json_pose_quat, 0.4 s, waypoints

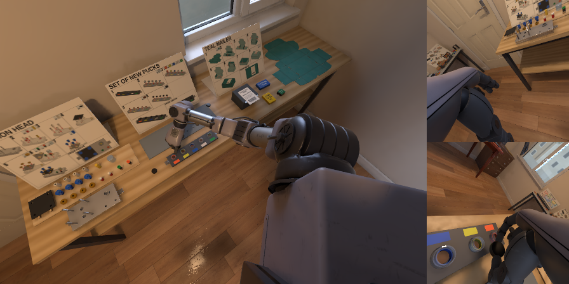R 456 -381 45, 19 6 -98, 7 100 7, 13, tips 15 27 108, 22 64 109, 5 45 63, -12 43 56, -28 40 51. L 320 310 187, 0 0 -100, -100 0 0, 96, tips 15 12 123, 26 -105 124, 5 -106 125, -16 -106 122, -40 -102 103. Base. Camera 176 -61 865, 11 -43 -89, -97 -25 0
{"right": {"position": [0.456, -0.381, 0.045], "rotation": [0.092, 0.037, 0.995, 0.034], "gripper": 0.013, "thumb": [0.015, 0.027, 0.108], "index": [0.022, 0.064, 0.109], "middle": [0.005, 0.045, 0.063], "ring": [-0.012, 0.043, 0.056], "little": [-0.028, 0.040, 0.051]}, "left": {"position": [0.320, 0.310, 0.187], "rotation": [0.001, -0.707, 0.707, 0.001], "gripper": 0.096, "thumb": [0.015, 0.012, 0.123], "index": [0.026, -0.105, 0.124], "middle": [0.005, -0.106, 0.125], "ring": [-0.016, -0.106, 0.122], "little": [-0.040, -0.102, 0.103]}, "base": [0.000, 0.000, 0.000]}

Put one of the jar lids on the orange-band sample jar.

{"right": {"position": [0.473, -0.326, 0.046], "rotation": [0.121, -0.170, 0.978, 0.020], "gripper": 0.000, "thumb": [0.016, 0.035, 0.105], "index": [0.022, 0.057, 0.106], "middle": [0.005, 0.044, 0.063], "ring": [-0.012, 0.042, 0.056], "little": [-0.027, 0.040, 0.051]}, "left": {"rotation": [0.000, -0.707, 0.707, 0.000]}}
